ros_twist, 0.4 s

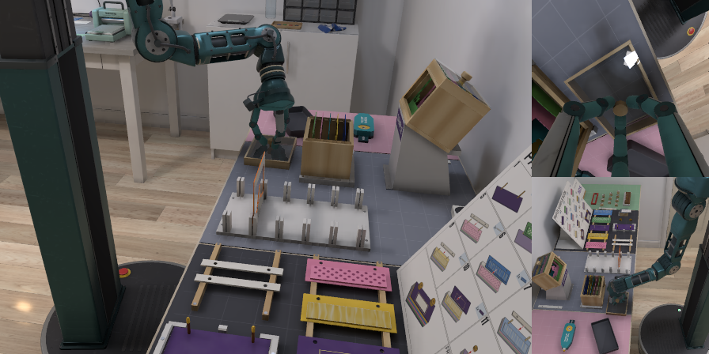R 397 32 39, 0 0 -100, -31 95 0, 20, tips 0 -18 153, 16 9 153, -15 9 153. Base. Camera 331 -1049 535, 4 87 -49, 100 -3 3

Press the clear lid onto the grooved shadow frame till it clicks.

twist: {linear: {x: 0.000, y: 0.000, z: 0.008}, angular: {x: 0.00, y: 0.00, z: 0.00}}
gripper: {position: 0.001}
thumb: {thumb_x: 0.000, thumb_y: 0.036, thumb_z: -0.020}
index: {index_x: -0.046, index_y: -0.028, index_z: -0.031}
middle: {middle_x: 0.046, middle_y: -0.026, middle_z: -0.034}
cmd_vel: {linear: {x: 0.000, y: 0.000}, angular: {z: 0.000}}
